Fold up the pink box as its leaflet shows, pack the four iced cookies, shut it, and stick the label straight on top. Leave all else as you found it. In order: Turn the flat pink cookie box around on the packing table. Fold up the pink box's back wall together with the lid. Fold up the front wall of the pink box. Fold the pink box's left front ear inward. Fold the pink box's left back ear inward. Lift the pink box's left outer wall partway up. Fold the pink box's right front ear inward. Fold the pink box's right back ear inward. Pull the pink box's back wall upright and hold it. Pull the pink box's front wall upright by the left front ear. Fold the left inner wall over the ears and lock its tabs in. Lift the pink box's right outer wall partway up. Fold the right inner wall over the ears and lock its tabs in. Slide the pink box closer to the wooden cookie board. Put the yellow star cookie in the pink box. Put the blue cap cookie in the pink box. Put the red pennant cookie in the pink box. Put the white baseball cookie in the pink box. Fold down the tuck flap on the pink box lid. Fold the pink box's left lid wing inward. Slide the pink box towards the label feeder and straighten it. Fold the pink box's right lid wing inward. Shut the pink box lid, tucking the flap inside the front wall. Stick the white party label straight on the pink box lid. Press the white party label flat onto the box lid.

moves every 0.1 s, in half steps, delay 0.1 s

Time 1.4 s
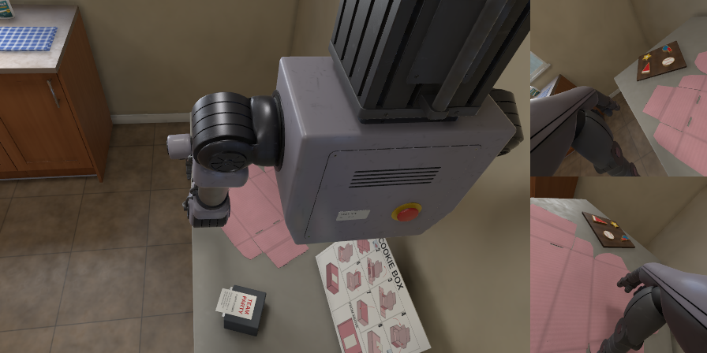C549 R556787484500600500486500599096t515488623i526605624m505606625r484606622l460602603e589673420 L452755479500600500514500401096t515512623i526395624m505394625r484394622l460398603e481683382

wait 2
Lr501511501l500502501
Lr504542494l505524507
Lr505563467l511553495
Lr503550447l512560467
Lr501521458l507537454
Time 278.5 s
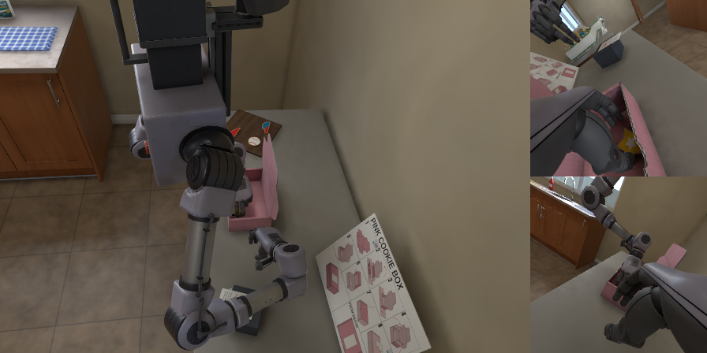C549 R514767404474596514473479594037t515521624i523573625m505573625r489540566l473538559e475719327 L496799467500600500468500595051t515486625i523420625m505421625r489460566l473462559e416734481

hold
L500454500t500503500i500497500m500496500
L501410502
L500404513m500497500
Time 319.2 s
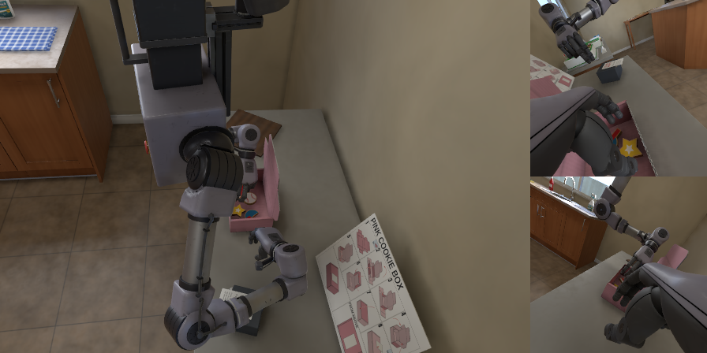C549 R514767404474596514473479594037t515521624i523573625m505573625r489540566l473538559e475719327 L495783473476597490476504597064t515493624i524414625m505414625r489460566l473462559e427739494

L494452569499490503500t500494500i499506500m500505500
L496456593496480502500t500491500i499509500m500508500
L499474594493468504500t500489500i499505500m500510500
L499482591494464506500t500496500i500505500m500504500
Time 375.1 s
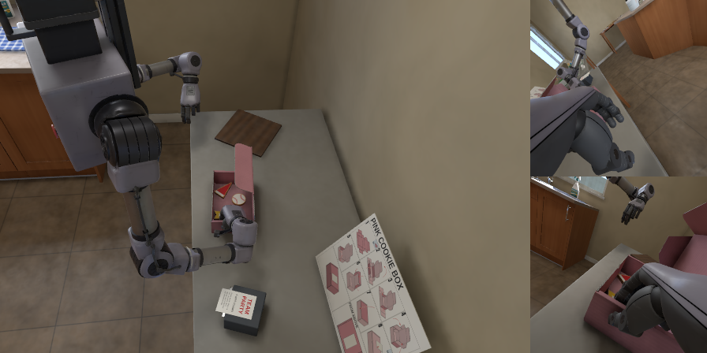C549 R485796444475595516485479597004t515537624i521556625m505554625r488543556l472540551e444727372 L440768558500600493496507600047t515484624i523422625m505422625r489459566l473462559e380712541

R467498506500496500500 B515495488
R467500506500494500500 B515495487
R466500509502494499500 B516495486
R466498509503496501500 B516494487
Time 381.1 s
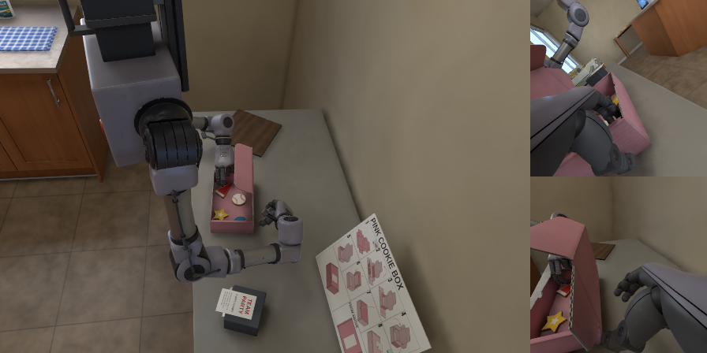C549 R522775442449582526545500589058t515510624i524583625m505583625r489540566l473538559e470727369 L479800502506598479494521598053t515487624i524420625m505419625r489462562l473462559e411727513

R502498492 Lr500495518
R503498489 Lr500495518
R503498489 Lr500495519
Lr500494519
R502500492
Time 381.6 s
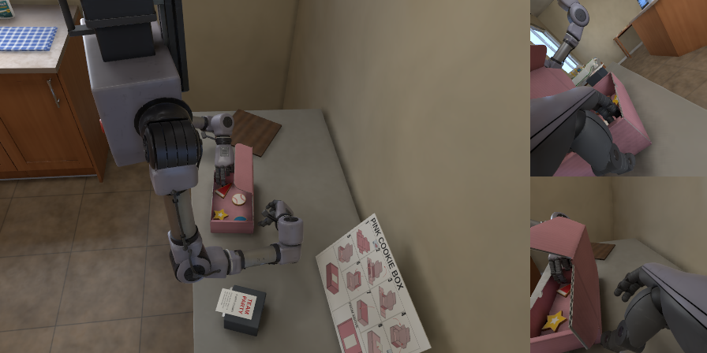C549 R523775441449582526545500589058t515510624i524583625m505583625r489540566l473538559e470726369 L479800503506598479494521597053t515487624i524420625m505419625r489462563l473462559e410727514

hold
Lr500494518
R482498492501504502500
R457498492502508504500 Lr500494518
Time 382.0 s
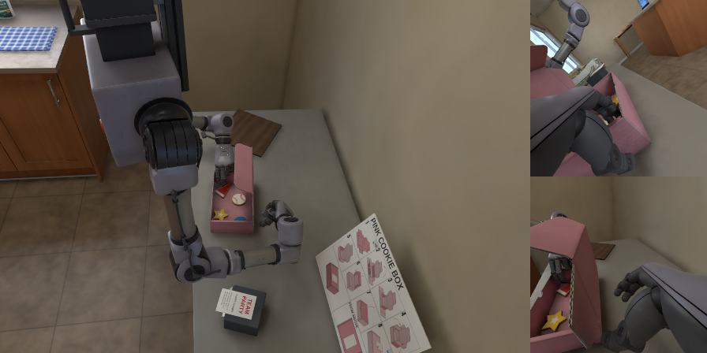C549 R523775441449582526545500589058t515510624i524583625m505583625r489540566l473538559e470726369 L479799503506598479494522597053t515487624i524420625m505419625r489461564l473462559e410727514

R447500490503516505500
R455500493504522507500
R466502491505528509500
R477502492507534508500t502499500
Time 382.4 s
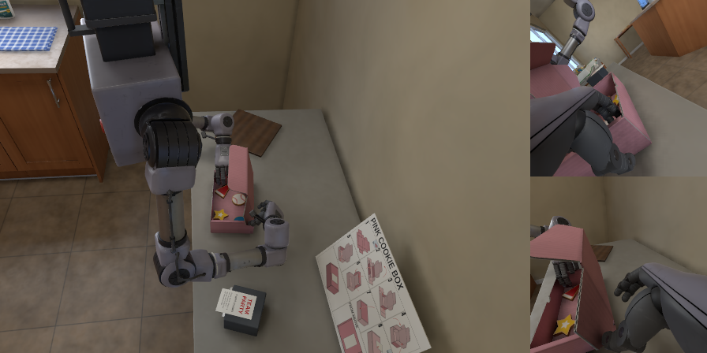C549 R513775441449579533554499584057t513511624i524583625m505583625r489540566l473538559e459725365 L479799503506597479494522597053t515487624i524420625m505419625r489461565l473462559e411727514

R485502492507538508500 Lr500495517
R487502493507540508500t503498500
R491502496507540508500
R492502498508538507500t504498500
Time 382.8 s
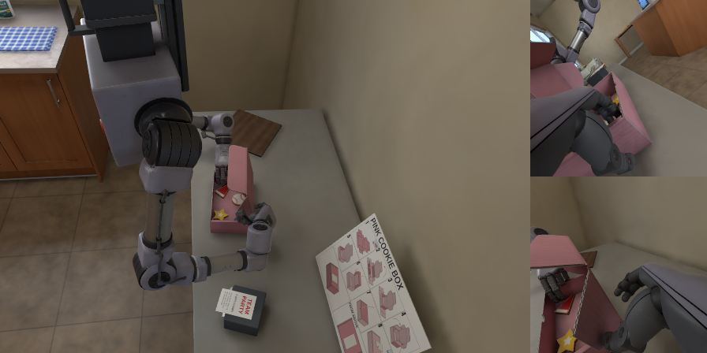C549 R510775442456574550574499567058t513511624i524583625m505583625r489540566l473538559e447723361 L479799503506597479494522597053t515487624i524420625m505419625r489461565l473462559e411727514

R491500500511538508500
R492502502513536507500
R496502514516526509500
R499504528520512512500t503500501 Lr500496517
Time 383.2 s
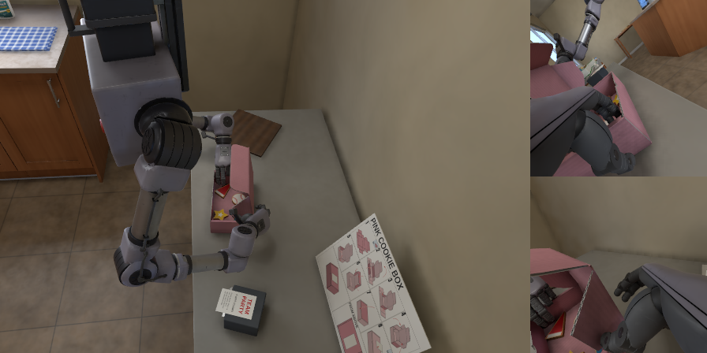C549 R508775443467568566589499545060t515509624i524583625m505583625r489540566l473538559e436720363 L479799503506597479494522597053t515487624i524420625m505419625r489461565l473462559e411727514

R504504537519492510500t502501501
R508504539515476508500
R509500525509478504500t501502500
Rt501503500
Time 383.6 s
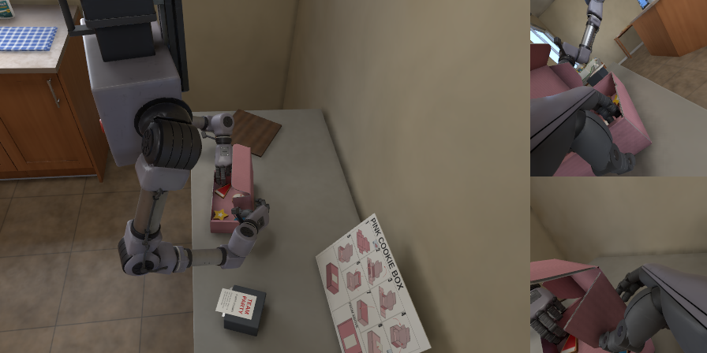C549 R508775452460555573588500548061t516508625i524583625m505583625r489540566l473538559e439724372 L479799503506598479494522597053t515487624i524420625m505419625r489461565l473462559e411727514

Lr500496516
Rt500503500
Rt499500500i500499500m500499500
R502496495500506500500i500495500m500495500
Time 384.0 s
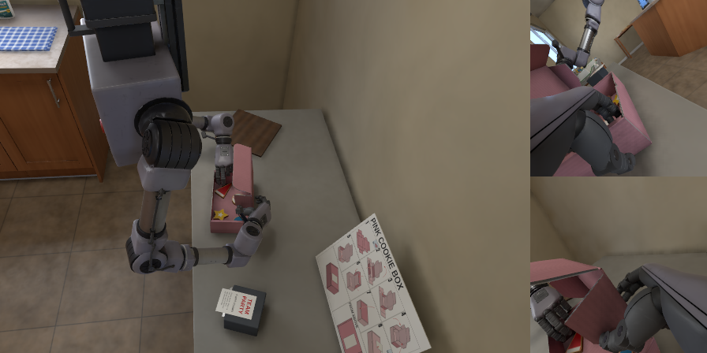C549 R508775453457554572586500552060t516509625i524583625m505583625r489540566l473538559e441725373 L479799503506597479494522597053t515487624i524420625m505419625r489461565l473462559e411727514

R502488495501512502500t499499500
R503484496503514501500i500495500m500495500
R504484498503514501500t501500500i500495500m500495500 Lr500497516
R501484497503514501500t501500500i500495500m500495500
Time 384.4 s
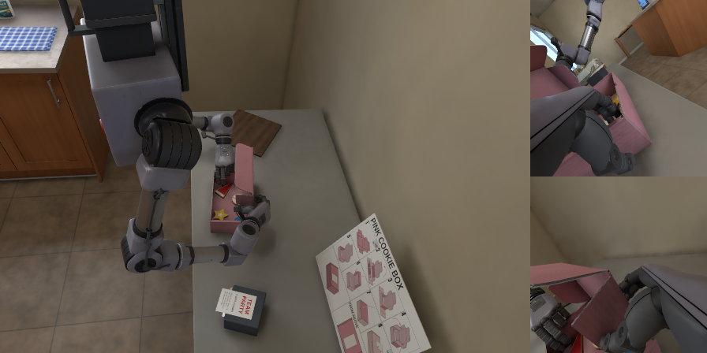C549 R508773454462553576589500545056t514507625i523578625m505578625r489540566l473538559e438724373 L479799503506597479494522597053t515487624i524420625m505419625r489461565l473462559e411727514

R501484497503516501500t501500500i500495500m500495500
R501484497503516501500i500495500m500495500
R503484496503514501500i500495500m500495500
R503484496503514501500i500495500m500495500
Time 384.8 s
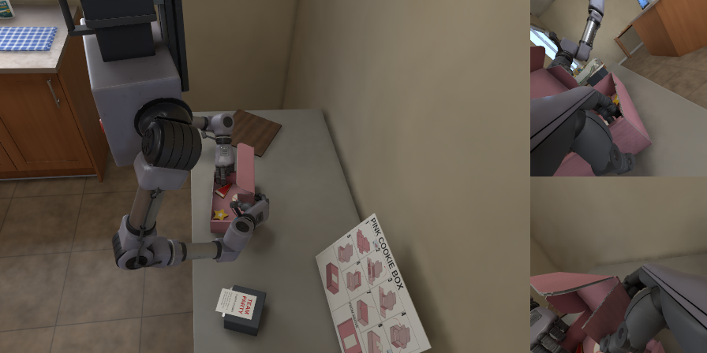C549 R509769455471550581594500534051t514505624i523571625m505570625r489540566l473538559e432722374 L479799503506598479494522597053t515487624i524420625m505419625r489461564l473462559e411727514

R501484497503516501500i500499500m500495500
R501484497503516501500i500501500m500495500
R501484497503514501500m500495500
R502484499503514501500t502510500i500495499m500497498r500500499
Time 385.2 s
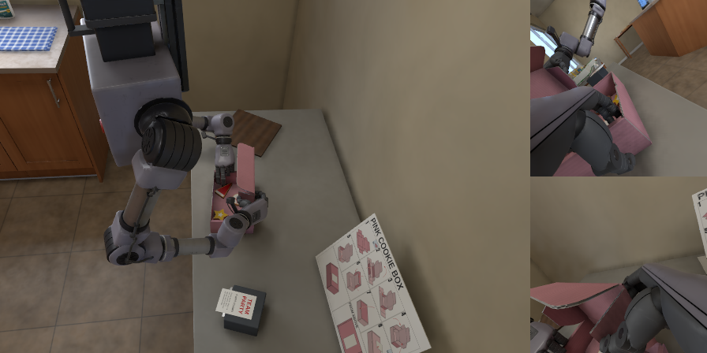C549 R509766455479549585597499524049t514505624i523570625m505566626r489540566l473538559e427721376 L479799503506598479494522597053t515487624i524420625m505419625r489461564l473462559e411727514

R501484497504514503500r500500498l500500499
R503490496503510501500t502510500i500494499m500498499l500500498
Rt501507500i500495500m500495500r500500498
R502498495t500506500i500495500m500493499
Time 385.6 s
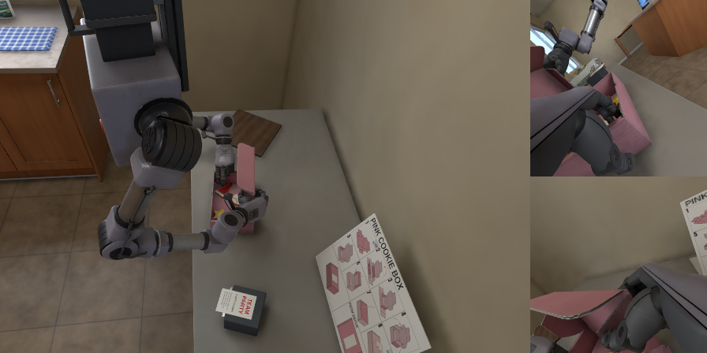C549 R509763456486547587599500516038t515512624i522565625m505564625r489540564l473538558e423719379 L479799503506598479494522597053t515487624i524420625m505419625r489461564l473462559e411727514

Rt500508499i500494499m500493498l500500499
Rt500511499i500494499m500492498r500500499
Rt501512499i500494499m500492498
Rt501511499i500494499m500492498l500500499
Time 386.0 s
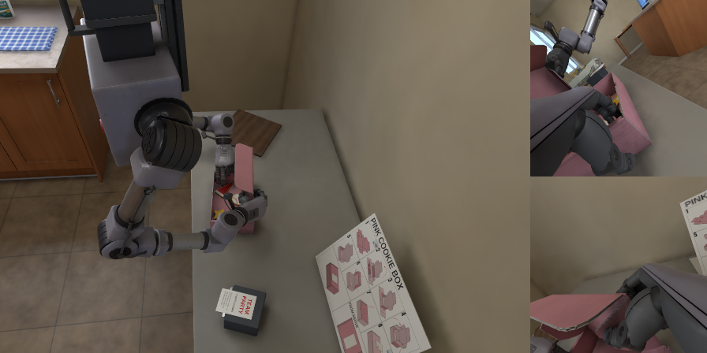C549 R509763456486547587599500516027t514517624i522559624m505559624r489540563l473538557e423719379 L479799503506598479494522597053t515487624i524420625m505419625r489461564l473462559e411727514

Rt501511499i499493499m500491498r500501499
Rt501511498i499492498m500490497
Rt500512498i499492499m500490497l500501499 Lr500496517
Rt500512497i499492498m500490496r500500499
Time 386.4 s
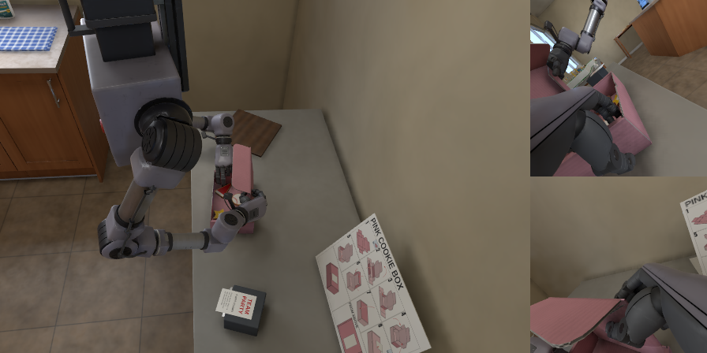C549 R509763456486547587599499516012t515526623i521552623m505553624r489541562l473538556e423719379 L479799503506598479494522597053t515487624i524420625m505419625r489461564l473462559e411727514

Rt500512497i499493498m500490496
Rt501512497i499492498m500489496
Rt501513497i499492498m500489496r500500499
Rt501516495i499491497m500487494l500500499 Lt500499500i500501500m500501500r500498512
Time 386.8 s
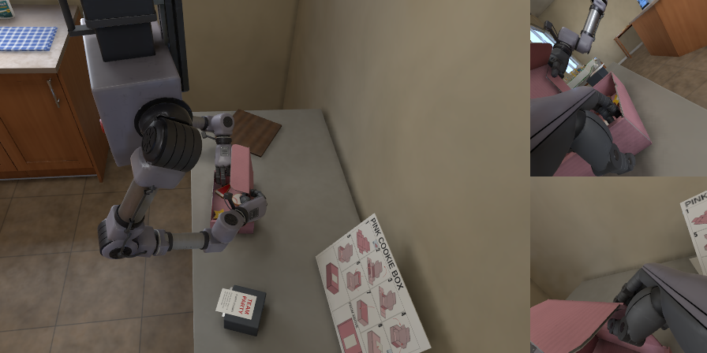C549 R510763456486547587599499516005t514529623i520548624m505549624r489541561l473539555e423719379 L479799503506598479494522597053t515487624i524420625m505419625r489461564l473462559e411727514

R505500493499500503500t501520495i499490497m500487494 Lt500495500i500505500m500504500r500499504
R511500492t502522493i499490496m500487493 L498530488m500505500r500499503
R519500492498500505500t502523493m500487493r500500499 Lt500495500i500505500m500505500r500500504
R519502494498500505500t502524492i499489495m500486492 L497524495t500496500i500505500m500505500r500500506
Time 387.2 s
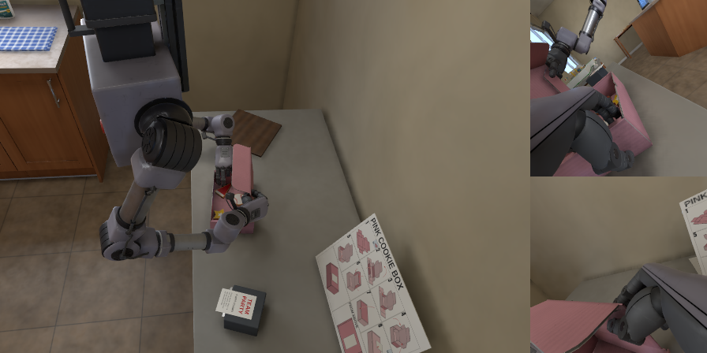C549 R512762456485546587599502516003t514529624i520546624m505547625r488541560l473539554e425720378 L479800502506598479494521597043t515482624i523424625m505424625r489460560l473462559e411727513

R522502495498500505500 L498520496t500496500i500505500m500505500
R521502493498500505500t501526490i499488494m500486491r500501499l500500499 L497514499t500497500i500505500m500505500
R517502493 L497502506t500496500i500505500m500505500
Rt501528489i499487493m500485490 L496486514t500496500i500505500m500505500
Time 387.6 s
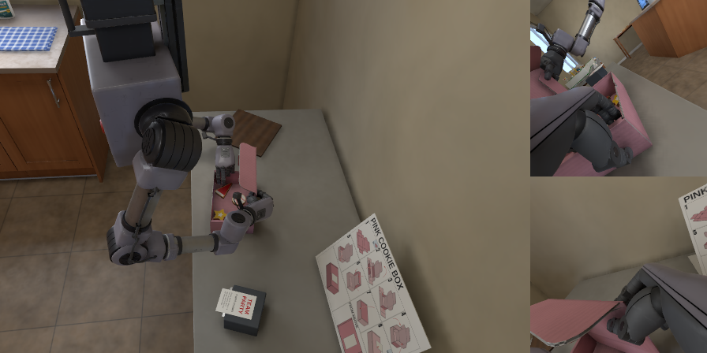C549 R515762456484546587599505516003t514529624i520547624m505547625r488542559l473539554e429721377 L479800502504598479494521598034t515479624i523430625m505430625r489459561l473462559e411727513

L493458513498498505500t500496500i500505500m500505500
Rt501529489i499485493m500484490l500501499 L490428507499494503500t500496500i499505500m500505500
Rt502530488m500484489r500500499 L492428493497490504500t500496500i499505500m500505500
Rt502531487i499484492m500483488 L493450474493486504500t500496500i499506500m500505500
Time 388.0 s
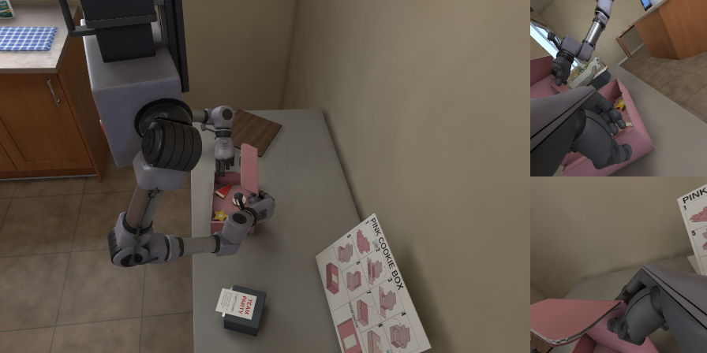C549 R516762455484546587599505516003t514529624i520546624m505546625r488542558l472539553e430722376 L477787504503598479489521597022t515473624i522437626m505437625r489460566l473462559e405726517

Rt502532486 L497476461488480504500t500496500i499506500m500505500
Rt502533486i499484492m500482488 L499496455487476505500t500496500i499506500m500505500
Rt502534485i499483492 L501510456487478505500t500495500i499506500m500505500
Rt502535484m500482487r500500499l500500499 L505518459488480507500t500495500i499506500m500505500
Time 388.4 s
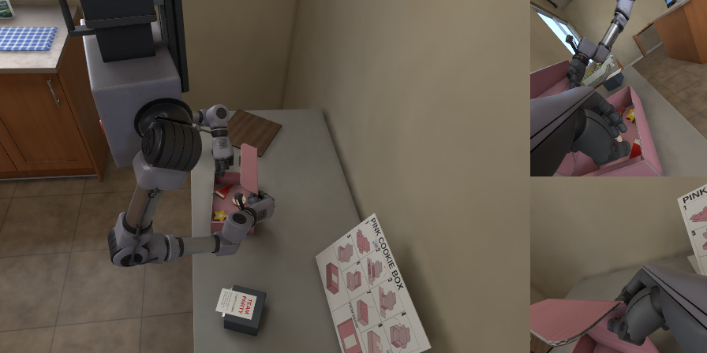C549 R516762455484546587599505516002t514529624i520546624m505546625r488542558l472540553e429722376 L477785495503596471473529592010t515468624i521444626m505443625r489460566l473462559e400726511

Rt503536484i498482491m500481487 L510530465488484507500t500495500i500505499m500505500
Rt503537483r500501499 L518542470489488506500t500495500m500505500
Rt503538482m500481486 L523548479490492507500t500495500
Rt503539481i498482490m500480486 L520548487490494507500t500495500
